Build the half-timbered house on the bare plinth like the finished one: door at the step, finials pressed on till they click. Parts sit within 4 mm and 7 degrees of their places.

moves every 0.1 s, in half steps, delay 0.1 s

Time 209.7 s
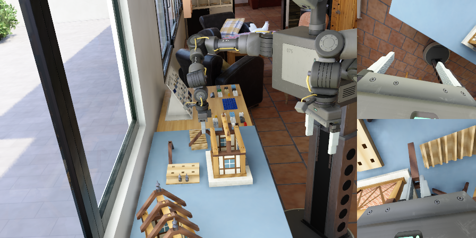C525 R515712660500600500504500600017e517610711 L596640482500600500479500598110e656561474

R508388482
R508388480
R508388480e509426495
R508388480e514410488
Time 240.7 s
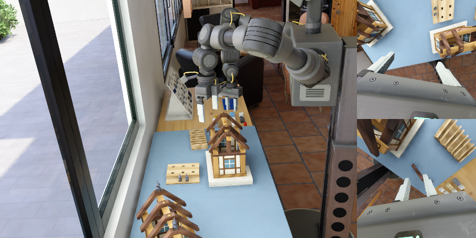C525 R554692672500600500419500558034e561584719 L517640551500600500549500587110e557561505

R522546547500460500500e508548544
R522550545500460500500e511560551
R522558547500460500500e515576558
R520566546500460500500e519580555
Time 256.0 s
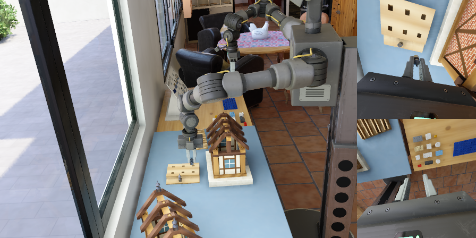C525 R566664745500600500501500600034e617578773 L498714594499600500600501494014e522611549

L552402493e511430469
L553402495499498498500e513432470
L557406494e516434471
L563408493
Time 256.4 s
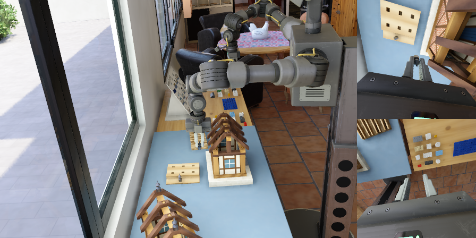C525 R566664745500600500501500600034e617578773 L508694593499600500600501495014e524597541

L573414492499498498500
L582424492
L585438488499498498500
L583454489499498498500e520446489
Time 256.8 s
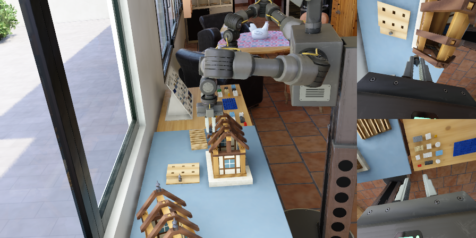C525 R566664745500600500501500600034e617578773 L522677592499600500600501496014e528585535

L571472493e517448501
L556484496e510466505
L535492499e503488503
L516498499499498498500e500496500
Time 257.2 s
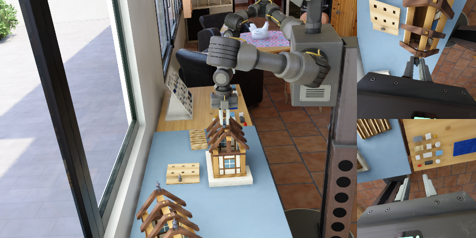C525 R566664745500600500501500600034e617578773 L537670590499600500600501497014e531576534

L506500498e501498502
Le500500500
hold
hold
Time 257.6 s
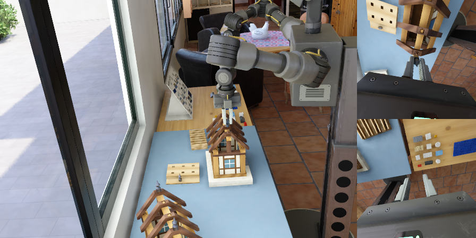C525 R566664745500600500501500600034e617578773 L539669590500600500600500498014e531575535

L500502500503500497500
L502508499
L502520499503500497500
L502530499
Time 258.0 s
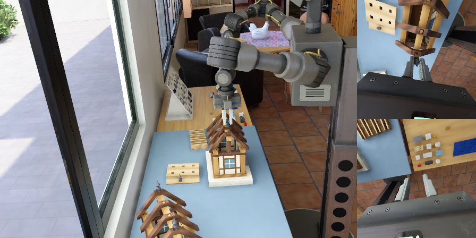C525 R566664745500600500501500600034e618578773 L539670590501600501600499498014e531577533

L500528500
L498518501
L500514500
L500512500
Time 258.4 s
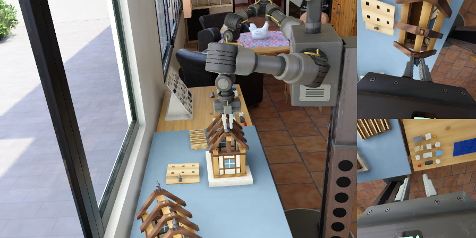C525 R566664745500600500501500600034e618578773 L539675590502600502600498498014e530581534

L502510499
L499506498
hold
hold
L500502500
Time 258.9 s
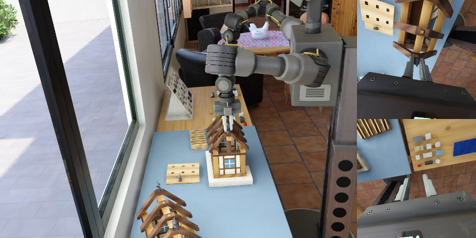C525 R566664745500600500501500600034e617578773 L539677590502600502600498498014e529582534

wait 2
L499508498
L499512498
L499516498
L499520498
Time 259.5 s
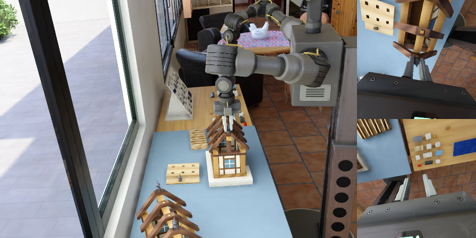C525 R566664745500600500501500600034e617578773 L539677590502600502600499498014e529583534

L501522497e496510506
L501524497e495508504
L501524496
hold
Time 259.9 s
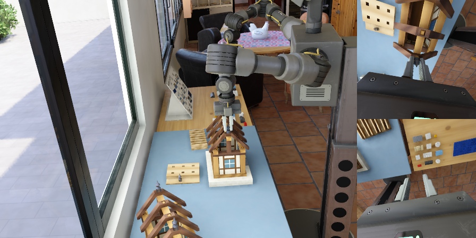C525 R566664745500600500501500600034e617578773 L539678590501600502600499498015e529582534

L501524496
hold
L501516496
L501508496
L501502497
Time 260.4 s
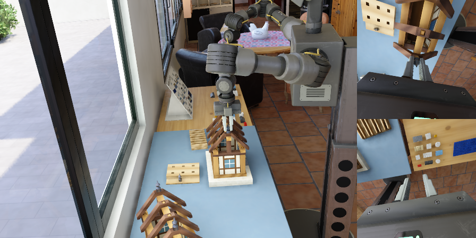C525 R566664745500600500501500600034e618578773 L539678590501600502600499498014e529582534

L501494497
L501492497
L502492499
hold
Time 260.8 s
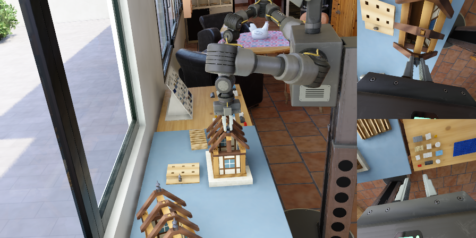C525 R566664745500600500501500600034e618578773 L539677590502600502600498498014e529582534

hold
L500498500
hold
hold
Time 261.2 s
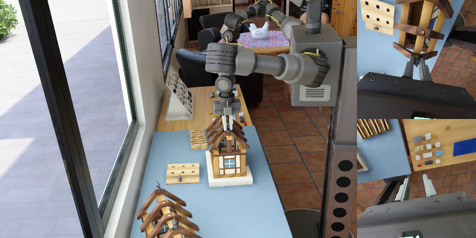C525 R566664745500600500501500600034e618578773 L539677590502600502600498498014e529581534

hold
L502502499
L500506500
L500508500
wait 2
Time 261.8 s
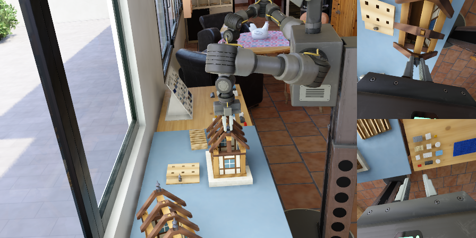C525 R566664745500600500501500600034e618578773 L539677590502600502600498498014e529582534

hold
L502500499499500498520
hold
hold
hold
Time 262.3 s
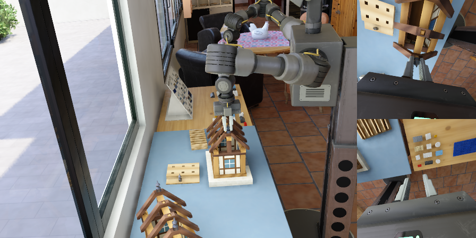C525 R566664745500600500501500600034e618578773 L539678590502600502600498498017e529582534

hold
hold
L500488500
L499466498
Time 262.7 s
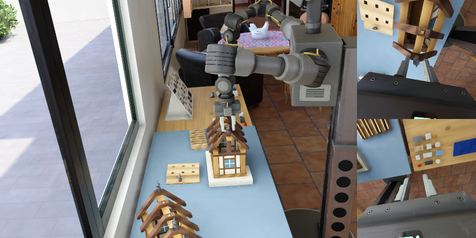C525 R566664745500600500501500600034e618578773 L539678590502600502600498498034e529582534

L499450498499500503500
L497450499
L498464501497500503500
L498480501
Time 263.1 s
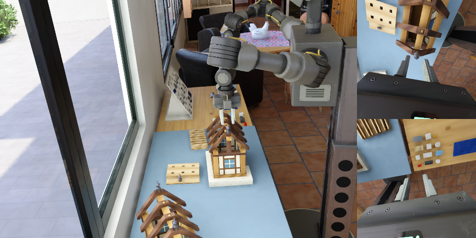C525 R566664745500600500501500600034e618578773 L539668590501600501600499498034e532576533

hold
hold
hold
hold
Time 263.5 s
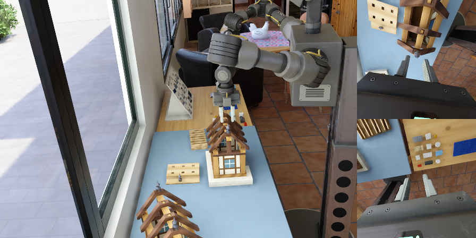C525 R566664745500600500501500600034e618578773 L538667590500600500600500498034e532574533

hold
B500500499
B500500488
B500500471
R503500501 L501498502 B500500455
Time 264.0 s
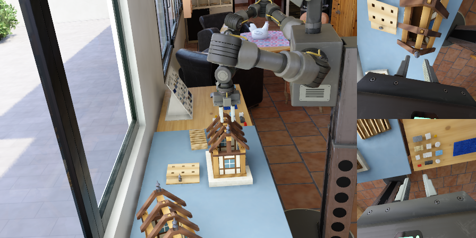C525 R567664745500600500502500600034e619578773 L538667590500600500600500497034e531574534

L502498506 B500500450
R504502505 B500500458
B500500476
hold
